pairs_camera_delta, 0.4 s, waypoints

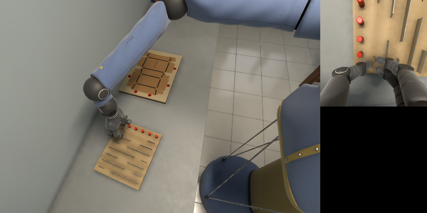R -206 122 944, 3 50 86, -37 81 -46, 10, tips 0 -17 176, 15 16 178, -15 16 178. Base. Camera 904, -4 -50 -86

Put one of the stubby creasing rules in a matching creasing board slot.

position x=+0 y=+1 z=+1 grip=-9 thumb thumb_x=+0 thumb_y=+4 thumb_z=+0 index index_x=+0 index_y=-4 index_z=+0 middle middle_x=+0 middle_y=-5 middle_z=+0 | base forward=+0 left=+0 turn_left=+0.0
